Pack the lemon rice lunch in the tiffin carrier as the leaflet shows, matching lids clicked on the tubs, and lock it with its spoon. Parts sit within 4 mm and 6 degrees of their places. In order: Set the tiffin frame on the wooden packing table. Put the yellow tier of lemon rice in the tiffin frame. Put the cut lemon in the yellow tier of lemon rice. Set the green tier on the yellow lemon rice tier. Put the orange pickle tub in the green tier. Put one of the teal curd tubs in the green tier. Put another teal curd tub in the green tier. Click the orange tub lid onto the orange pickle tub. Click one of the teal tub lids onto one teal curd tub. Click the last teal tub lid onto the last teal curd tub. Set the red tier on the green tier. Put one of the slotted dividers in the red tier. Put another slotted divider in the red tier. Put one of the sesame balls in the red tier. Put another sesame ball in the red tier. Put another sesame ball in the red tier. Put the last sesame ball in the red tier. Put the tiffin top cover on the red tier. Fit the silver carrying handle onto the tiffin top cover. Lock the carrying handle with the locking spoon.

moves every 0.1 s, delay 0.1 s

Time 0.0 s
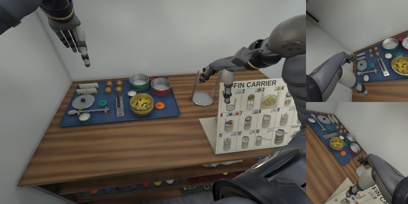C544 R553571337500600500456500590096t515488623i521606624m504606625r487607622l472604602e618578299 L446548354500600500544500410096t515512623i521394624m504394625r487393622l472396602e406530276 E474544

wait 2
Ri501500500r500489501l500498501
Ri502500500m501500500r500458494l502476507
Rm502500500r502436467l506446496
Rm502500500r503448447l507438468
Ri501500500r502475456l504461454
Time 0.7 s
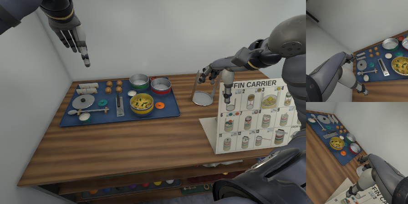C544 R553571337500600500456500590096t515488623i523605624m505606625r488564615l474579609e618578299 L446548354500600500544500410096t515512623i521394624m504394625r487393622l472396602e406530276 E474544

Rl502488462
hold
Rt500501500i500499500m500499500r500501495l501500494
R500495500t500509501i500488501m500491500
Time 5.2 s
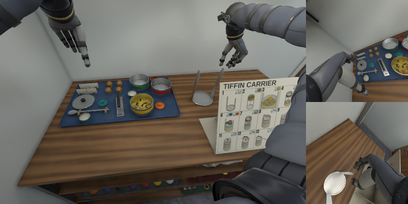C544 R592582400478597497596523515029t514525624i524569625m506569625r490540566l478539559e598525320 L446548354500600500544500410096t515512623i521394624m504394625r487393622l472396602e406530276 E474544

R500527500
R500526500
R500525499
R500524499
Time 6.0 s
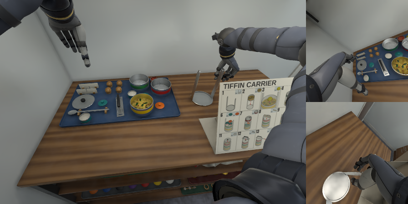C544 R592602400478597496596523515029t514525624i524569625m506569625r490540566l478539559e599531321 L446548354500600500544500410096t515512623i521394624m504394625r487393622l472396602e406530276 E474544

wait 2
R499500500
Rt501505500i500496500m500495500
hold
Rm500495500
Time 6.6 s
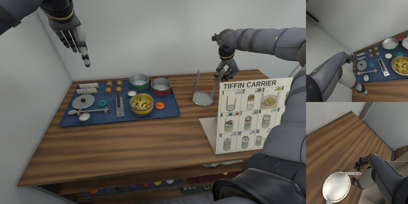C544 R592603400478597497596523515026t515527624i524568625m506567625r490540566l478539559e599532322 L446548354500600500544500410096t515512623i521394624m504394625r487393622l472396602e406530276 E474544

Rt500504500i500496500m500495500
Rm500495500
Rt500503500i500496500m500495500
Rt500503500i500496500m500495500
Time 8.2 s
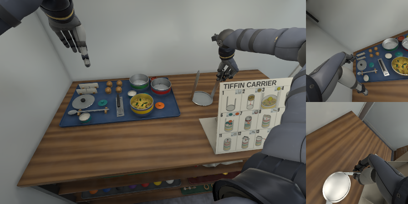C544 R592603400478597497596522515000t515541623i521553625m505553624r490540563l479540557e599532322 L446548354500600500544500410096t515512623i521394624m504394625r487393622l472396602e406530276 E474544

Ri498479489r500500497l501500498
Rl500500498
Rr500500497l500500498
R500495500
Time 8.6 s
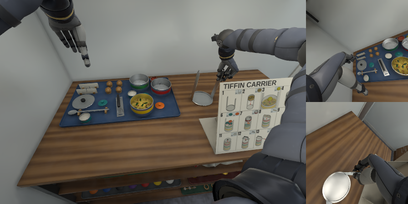C544 R592603400478598497596522515000t515541623i522553624m505553624r490540561l479540555e599532322 L446548354500600500544500410096t515512623i521394624m504394625r487393622l472396602e406530276 E474544

R500488500r500501497l500501498
R498482500
R494479500500498501500
R486482501500493501500m499480488r500501498l500501498
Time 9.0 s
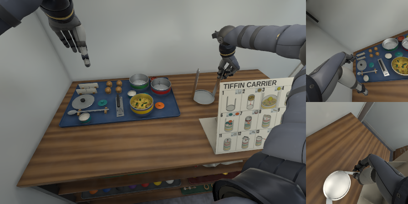C544 R591599400479598496596522515000t515541623i522553625m505553625r490541558l478541553e598530321 L446548354500600500544500410096t515512623i521394624m504394625r487393622l472396602e406530276 E474544

R478486502500489501500
R472490502500486501500
R470493500500484502500t505540474r499501499
R470496497500482502500
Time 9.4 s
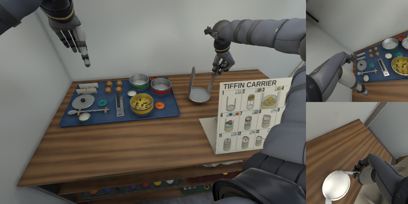C544 R580594401480598492591521534000t516541623i523553625m506554625r490542556l478541551e596527321 L446548354500600500544500410096t515512623i521394624m504394625r487393622l472396602e406530276 E474544

R471496496500482502500
R472496495500483502500
R472496494500483501500
R473497492499483501500
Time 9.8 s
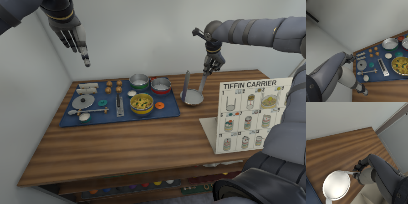C544 R569594400482598488581522554000t516541623i523553625m506554625r490542556l478541551e596526321 L446548354500600500544500410096t515512623i521394624m504394625r487393622l472396602e406530276 E474544

R474497491499482501500e503502499
R475497490499482502500
R476497489500483502500
R476497488500483502500
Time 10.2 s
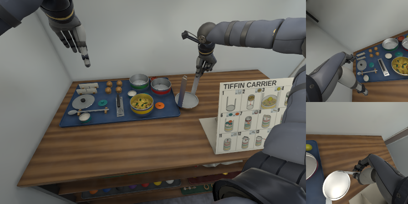C544 R558594396486598483564522574000t516541623i523553625m506554625r489542556l478541551e596526321 L446548354500600500544500410096t515512623i521394624m504394625r487393622l472396602e406530276 E474544

R476497487499483501500
R477498486499483501500
R478498485499483501500
R478498485499483501500
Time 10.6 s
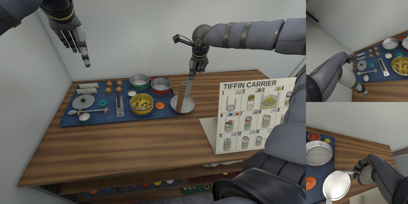C544 R549594390490598481543521588000t516541623i523553625m506554625r489542556l478541551e598526320 L446549354500600500544500410096t515512623i521394624m504394625r487393622l472396602e406530276 E474544

R478498484499482501500
R483498487499486501500
R492497493
hold
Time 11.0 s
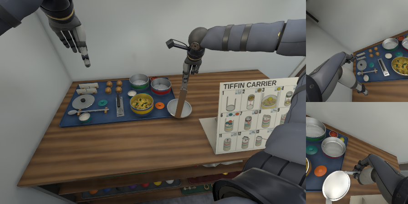C544 R541594385495598479523521595000t516541623i523553625m506554625r489542556l478541551e598525319 L446548354500600500544500410096t515512623i521394624m504394625r487393622l472396602e406530276 E474544

R500498499498500500500t504539475i496480490r500501500
hold
hold
hold
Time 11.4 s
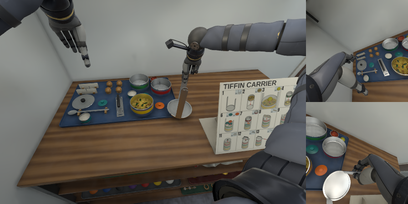C544 R541594385495598479523522595000t515541623i524553625m506554625r490543556l478541551e598525319 L446548354500600500544500410096t515512623i521394624m504394625r487393622l472396602e406530276 E474544

hold
R500497499498500501500
hold
hold
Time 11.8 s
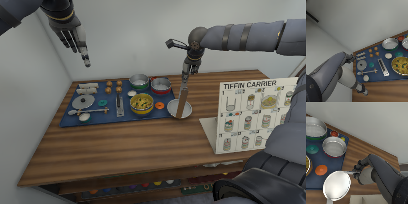C544 R541594385494597478522523595000t515541623i524553625m506554625r490543556l478541551e598525319 L446548354500600500544500410096t515512623i521394624m504394625r487393622l472396602e406530276 E474544

R491497491499493500500
R483497484499486500500
R479497480499483500500
R480498480499482500500
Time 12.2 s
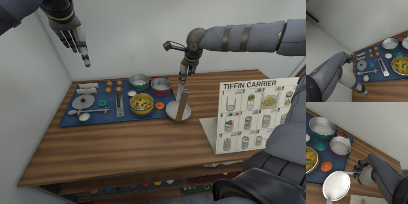C544 R536594381498597478510522597000t515541623i524553625m506554625r490543556l478541551e598525319 L446548354500600500544500410096t515512623i521394624m504394625r487393622l472396602e406530276 E474544

R481498480498482501500
R481498480498483501500
R481498480499483500500
R481498479499483500500e500502501
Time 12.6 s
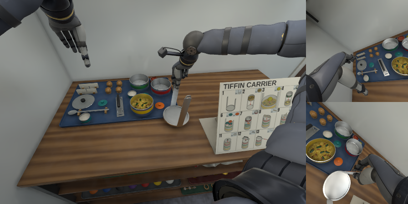C544 R528595372504597478484523596000t515541623i524553625m506554625r490543556l478541551e599525318 L446548354500600500544500410096t515512623i521394624m504394625r487393622l472396602e406530276 E474544

R481498478499482500500
R482499478498482500500
R482498478498483500500
R482498478498483500500
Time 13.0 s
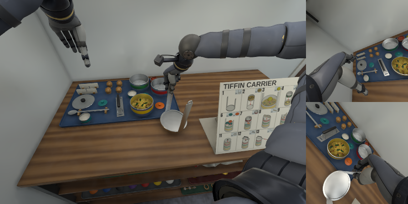C544 R521595363509597480460522589000t515541623i524553625m506554625r490543556l478541551e599525319 L446548354500600500544500410096t515512623i521394624m504394625r487393622l472396602e406530276 E474544

R482498478499483500500
R482498478499483500500
R482498478499483500500
R482498478499483500500
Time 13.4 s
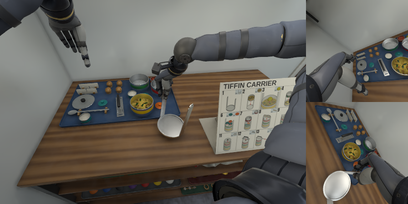C544 R513595354514598483438522576000t515541623i524553625m506554625r490543556l478541551e597524320 L446548354500600500544500410096t515512623i521394624m504394625r487393622l472396602e406530276 E474544

R481498479498483500500
R481498480498483499500
R482498482499484499500
R484498485499486500500e487500507
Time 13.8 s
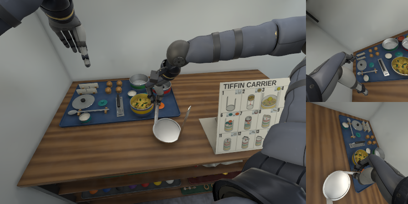C544 R504595345518597487420522555000t515541623i524553625m506554625r490543556l478541551e592522322 L446548354500600500544500410096t515512623i521394624m504394625r487393622l472396602e406530276 E474544

R487498488499489500500
R491498492499493499500
R495498496499497499500
hold
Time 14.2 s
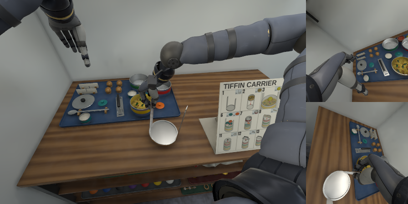C544 R500595342519598489414522545000t515541623i524553625m506554625r490543556l478541551e589522324 L446548354500600500544500410096t515512623i521394624m504394625r487393622l472396602e406530276 E474544

R500498500500500499500
R501498500500500498500
hold
R500497499
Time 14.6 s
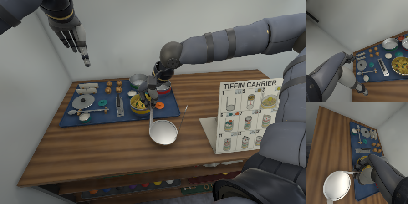C544 R500595342519598489414522545000t515541623i524553625m506554625r490543556l478541551e589522324 L446548354500600500544500410096t515512623i521394624m504394625r487393622l472396602e406530276 E474544

hold
hold
R500500499500501497500
R499502499500501496500
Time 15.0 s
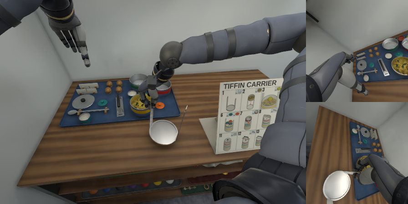C544 R500595342520597489414522546000t515541623i524553625m506554625r490543556l478541551e589522324 L446548354500600500544500410096t515512623i521394624m504394625r487393622l472396602e406530276 E474544

R499504499500501496500
R499506500499501496500
R500510499499501497500
R500513500
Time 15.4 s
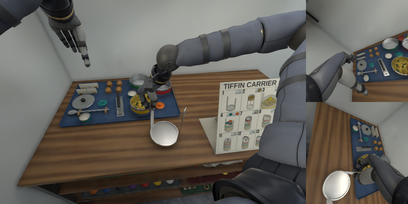C544 R500598342524597489416526547000t515541623i524553625m506554625r490543556l478541551e586521325 L446548354500600500544500410096t515512623i521394624m504394625r487393622l472396602e406530276 E474544

R500511499
R500507499
R500502499
Rt505539475i495482490m498479487
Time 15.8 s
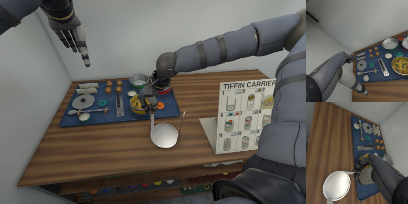C544 R500603342524597489416526547000t515541623i524553625m506554625r490543556l478541551e585522326 L446548354500600500544500410096t515512623i521394624m504394625r487393622l472396602e406530276 E474544

hold
R500500500
R500498500
hold
hold
